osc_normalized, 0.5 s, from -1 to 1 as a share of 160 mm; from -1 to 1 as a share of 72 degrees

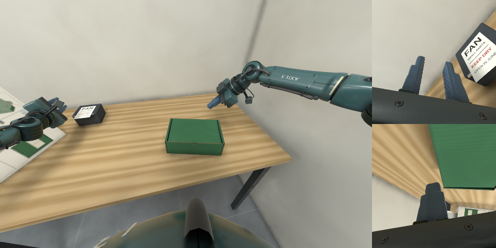R 606 -72 174, 20 60 -78, -97 -1 -26, 0. L 559 609 183, 91 39 -11, 2 -31 -95, 30. Base. Head 4 40. Camera 114 6 474, 76 5 -65, 7 -100 0

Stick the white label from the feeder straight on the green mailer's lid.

[0.000, 0.000, 0.000, 0.000, 0.000, 0.000, 1.00, -0.109, 0.008, -0.098, 0.190, 0.092, -0.076, 0.46, 0.000, 0.000, 0.000, 0.000, 0.000]
